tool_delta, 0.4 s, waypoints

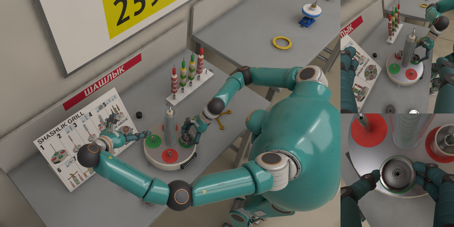R 82 1240 784, -49 86 -13, -26 -1 97, 50, tips 0 -34 145, 12 33 146, -12 33 147. L -148 927 637, 40 47 79, 89 0 -46, 126, tips 0 75 145, 12 -74 147, -12 -74 147. Base. Camera 1334, 0 80 60, 100 0 0

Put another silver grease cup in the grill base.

R495500509501499499485t500514497i500489498m500489498 L501500500 B500500500
